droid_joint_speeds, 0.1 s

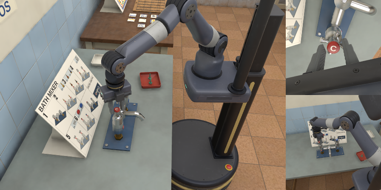R joints -40 53 53 0 75 102, 513 378 1008, 0 0 -100, -88 -47 0, 36. Torso joints 549. Base. Camera 430 1111 1732, -2 -75 -66, -100 1 2

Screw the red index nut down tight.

[0.01, -0.01, 0.00, 0.00, 0.00, -2.16, 0.68, 0.000, 0.000, 0.000, 0.00]
